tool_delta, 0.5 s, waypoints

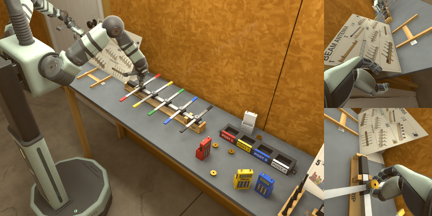R -135 938 1323, 0 100 1, -3 -1 100, 19, tips 13 24 104, 20 56 106, 5 55 105, -8 35 48. L -560 900 1749, 0 100 0, -98 0 22, 35, tips 13 -16 104, 20 -63 105, 6 -64 106, -8 -34 56. Base. Camera 1031, -1 65 76, 100 2 0

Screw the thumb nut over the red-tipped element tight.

R499500502500500612484t501511497i499492497m500494498r499501499 L500500500500500500499t500499500i500500500m500500500r500500500 B500500500
